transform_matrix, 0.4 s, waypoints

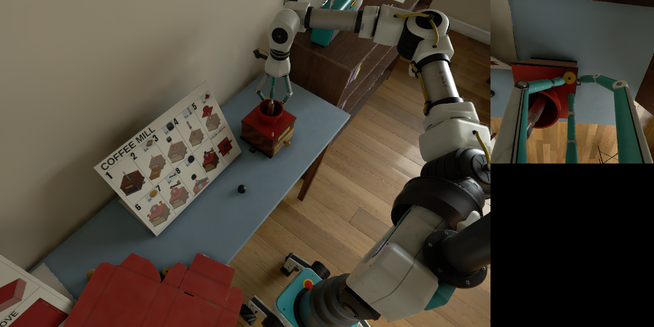R 610 -303 125, 0 0 -100, -32 -95 0, 36, tips 0 -24 199, 24 11 200, -20 9 199. Base. Camera 150 319 919, 36 -39 -85, -70 -71 3
matrix: 0.947 -0.321 0.002 0.610 -0.321 -0.947 0.000 -0.303 0.002 -0.001 -1.000 0.125; gripper: 0.036; thumb: 0.000 -0.024 0.199; index: 0.024 0.011 0.200; middle: -0.020 0.009 0.199
base: 0.000 0.000 0.000

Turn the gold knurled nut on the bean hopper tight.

matrix: 0.999 0.047 0.002 0.653 0.047 -0.999 0.004 -0.278 0.002 -0.004 -1.000 0.124; gripper: 0.000; thumb: 0.000 -0.015 0.197; index: 0.011 0.006 0.196; middle: -0.010 0.006 0.196
